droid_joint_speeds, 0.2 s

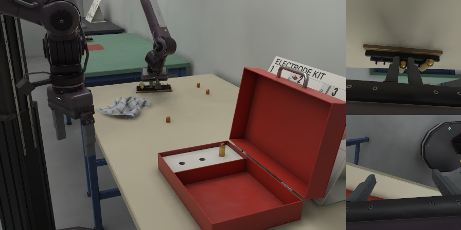R joints 45 79 -71 118 -71 -18 64, 336 -336 992, 0 0 -100, -87 50 0, 110. L joints 58 61 -124 82 -64 -37 -122, 216 567 860, -26 65 -71, -93 -37 0, 15. Torso joints 916. Base. Camera 747 -990 1333, -26 90 -35, 96 27 -1

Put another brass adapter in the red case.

[0.00, 0.00, 0.00, 0.00, 0.00, 0.00, 0.00, 0.00, 0.30, 0.27, 0.12, 0.53, -0.38, -0.12, 0.16, 1.00, 0.000, 0.000, 0.000, 0.00]
